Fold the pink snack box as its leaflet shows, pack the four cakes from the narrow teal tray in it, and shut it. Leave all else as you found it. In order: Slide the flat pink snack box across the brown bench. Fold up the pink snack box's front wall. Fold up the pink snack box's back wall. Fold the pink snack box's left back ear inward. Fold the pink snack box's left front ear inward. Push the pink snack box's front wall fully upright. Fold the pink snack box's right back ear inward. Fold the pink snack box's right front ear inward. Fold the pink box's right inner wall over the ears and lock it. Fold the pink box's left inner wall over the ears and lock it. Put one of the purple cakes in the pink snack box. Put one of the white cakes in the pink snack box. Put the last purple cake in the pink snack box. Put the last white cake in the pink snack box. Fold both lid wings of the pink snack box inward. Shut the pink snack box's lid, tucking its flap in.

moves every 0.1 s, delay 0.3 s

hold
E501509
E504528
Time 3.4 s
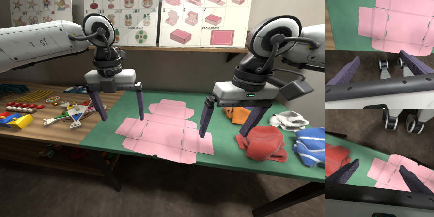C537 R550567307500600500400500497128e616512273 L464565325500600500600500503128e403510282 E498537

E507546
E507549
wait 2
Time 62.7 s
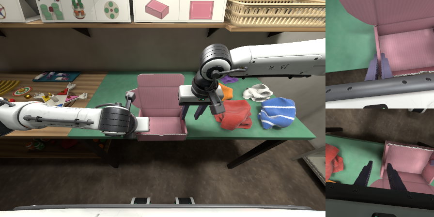C549 R530592320500599517400500498045e601514288 L473608317499588547600500502009e398548287 E500549

R449498508498499511460e476506512
R449499506498500512478e479508510
R449501505498500513500e478513510
R449501505498499513500e478513509
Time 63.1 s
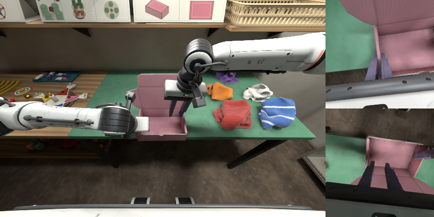C549 R512590323488598514401488498022e592516294 L473608317499588547600500502009e398548287 E500549

R450505503498499510500
R450510501499500506500
R462516501
R483520500
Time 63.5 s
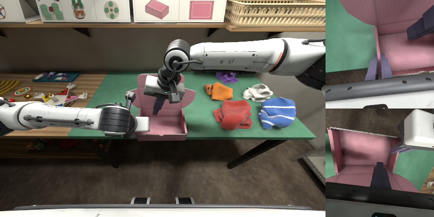C549 R489590326471595510404471498000e581520298 L473608317499588547600500502009e398548287 E500549

R497521500 L500503500
R501522500 L500505500
R501520500 L500507500
R501521500
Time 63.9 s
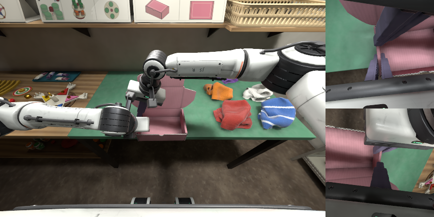C549 R474597326466594509406466499000e569525301 L473608317500588547600500502009e398548287 E500549

hold
L501506500499500501509
L501506500499500501490
hold
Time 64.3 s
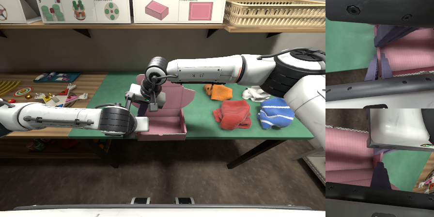C549 R473599326464593510407464498000e569528302 L472608318500588548600499502009e397548287 E500549

L500504500500500500497
hold
hold
hold
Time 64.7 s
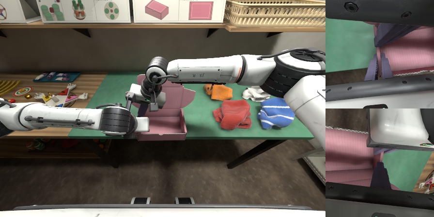C549 R473599326464593509407464498000e570528302 L472609318499588547600500502010e398548287 E500549

hold
R501501500 L501502501499500501495
R504485500500500497500 L501500501
R520478499503500494500 Le499495501
R539483496504501490500 L500500501
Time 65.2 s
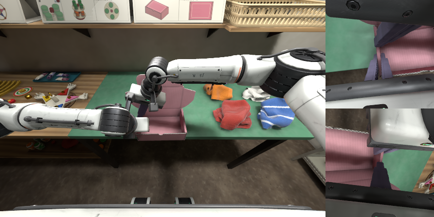C549 R473599326464593509407464498000e570528302 L472609318499588548600500502009e397548287 E500549

R546489494504502488500 L500500501500500500500
R546490494503503488540e519477492 L498500502500501500500
R546490492500508489500e519478491 L489499506500503500500
R546490489497514491500 L480498512500505500500
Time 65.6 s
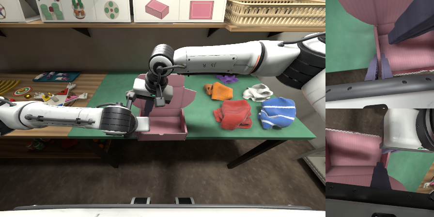C549 R485592324475596513403475498000e574521300 L473608318499588547600500502009e398547287 E500549

R546491488495518492500 L475498516500506500500
R546491487494521493500 L472498517501507500500
R545491485494522493500 L467498520501509499500
R544490484495522494500 L461499523501510499500e469487465
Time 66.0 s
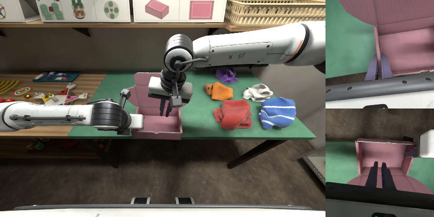C549 R505587320491599515402489514023e583512296 L467608321502589546600500496009e392546283 E500549

R543490482498522496500 L458500524500510500500e472486466
R543490480500521497500 L458500524500511500500
R543489478501521497500e531490476 L458500524501511500500
R538490479502519498500 L458500523501511500500
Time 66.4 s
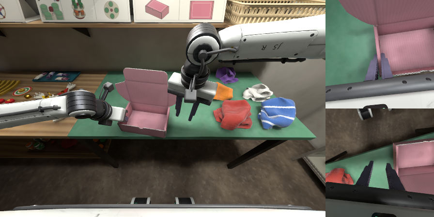C549 R525583314503600509411499546040e593508291 L451608330509588546598500481009e379541270 E500549

R523494487501512499500 L457500522501511501500
R508498496500504499500 L456500522501512501500
L456501521500512500500
L456500519500512500500
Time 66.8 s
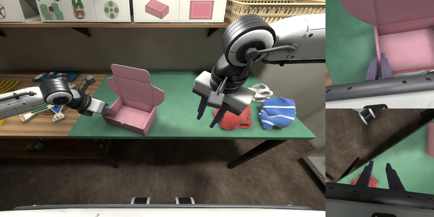C549 R542578305508599510428499569040e607504281 L432607341517588544593499464009e371537257 E500549

L459500516501512501500
L462501513501511501500
L467503511500510501500
L474503508500508500500
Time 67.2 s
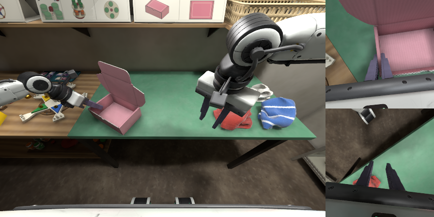C549 R542578305509599510429500570040e609504279 L412607350525588540585499447009e369537253 E500549

L485502504
L495501501500501501500
hold
L500501500
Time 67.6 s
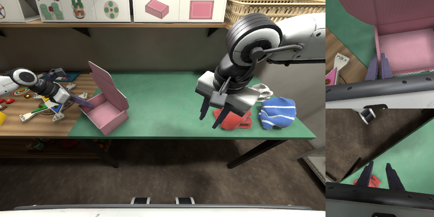C549 R542578305509599510429500570040e609504279 L399608354531588536577499436009e370538256 E500549

L500501500500501500517
hold
hold
hold
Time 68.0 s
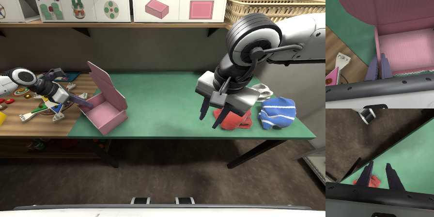C549 R542578305509599510429500570040e608504279 L398608354531588536577500436009e370538256 E500549

L500498500
L499488499e499493500
L498477498
L498472498
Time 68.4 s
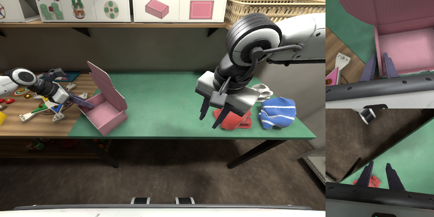C549 R542578305509599510429500570040e609504279 L399608354531588536576500435026e370539256 E500549

L499472496499499501520
L503469483499497501500
L507468469498493500500
L512475463496482500500
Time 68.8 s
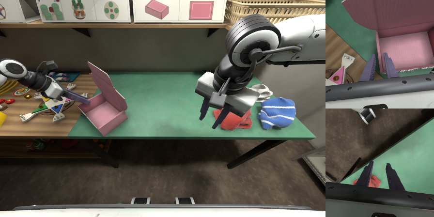C549 R542578305509599510429500570040e609504279 L398599353530588536576500436026e370536255 E500549

L517485462494473501500
L520490463492469501500
L522491464492468500500
L529494466492468500500
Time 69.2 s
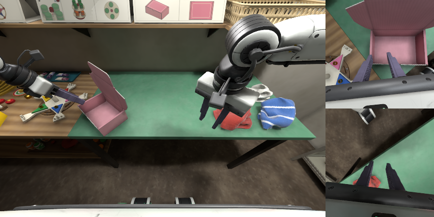C549 R542578305509599510429500570040e609504280 L402587340522590538588499452046e366532245 E500549

L535496467492468501500
L537497468492468501500e511492533
L535498470492470501500
L521498481495482500500
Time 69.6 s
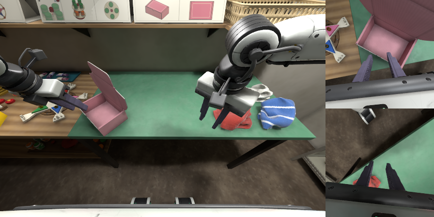C549 R542578305509599510429500570040e609504280 L413583324503594534600497500046e365531242 E500549

L507500494
hold
L501501500499500500500
L501500500
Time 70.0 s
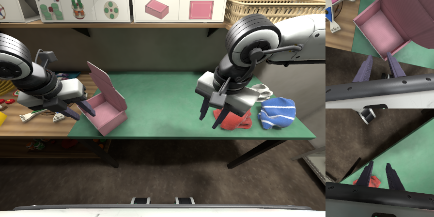C549 R542578305509599510429500570040e608504279 L425582314491596525594500535046e369528255 E500549

hold
hold
hold
L499500500
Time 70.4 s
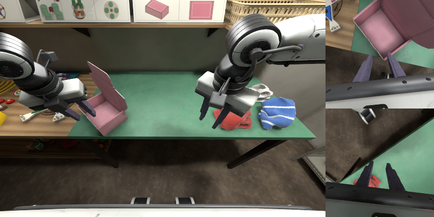C549 R542578305509599510429500570040e608504279 L425582314491597524594500535046e370528256 E500549

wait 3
B500500501
B500500506
B500500514
B500500521
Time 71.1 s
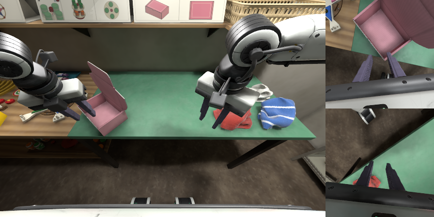C549 R542578305509599510429500570040e609504279 L425582314491597524594500535046e370528255 E500549

L499500499 B500500527
B500500534
B500500541
R499500500 B500500546
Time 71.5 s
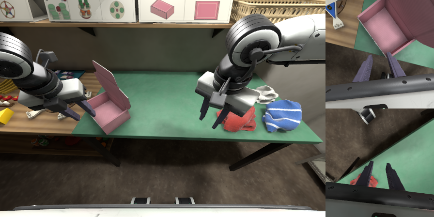C549 R542578305509599510429500570040e609504279 L425582314491597524594500535046e370528255 E500549

B500500552
B500500557
B500500562
B500500566
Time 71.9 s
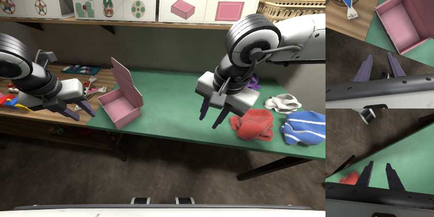C549 R542578305509599510429500570040e608504280 L424582314491597524594500535046e370528255 E500549

B500500570
L499500499 B500500574
B500500577
B500500579
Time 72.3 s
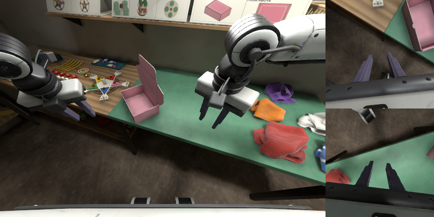C549 R542578305509599509429500570040e608504280 L424582314491597525594500535046e370528255 E500549

B500500580
R500500501 B500500581
B500500581
B500500581
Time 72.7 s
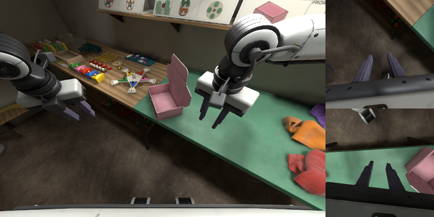C549 R542578305509599509429500570040e608504280 L424582314491597525594500535046e370528254 E500549

B500500580
B500500578
B500500576
B500500574
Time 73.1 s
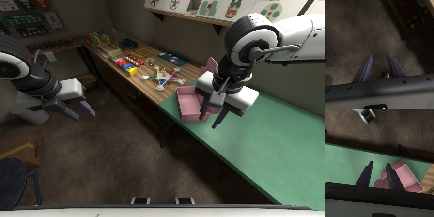C549 R542578305509599509429500570040e608504280 L424582314491597525594500535046e369528254 E500549

B500500571
B500500567
B500500563
B500500558
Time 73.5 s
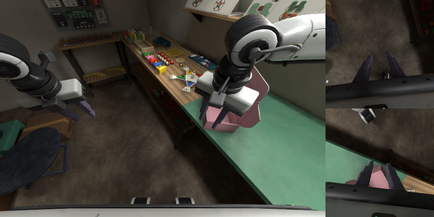C549 R542578305509599509429500570040e608504280 L424582314491597525594500534046e369528254 E500549

R500500499 B500500553
L501500501 B500500547
B500500541
B500500534
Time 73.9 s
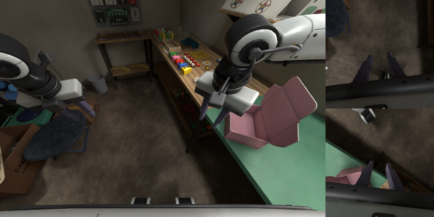C549 R542578305509599509429500570040e608504280 L424582314491597525594500534046e370528255 E500549

B500500528
R501500500 B500500522
B500500515
L501500501 B500500507
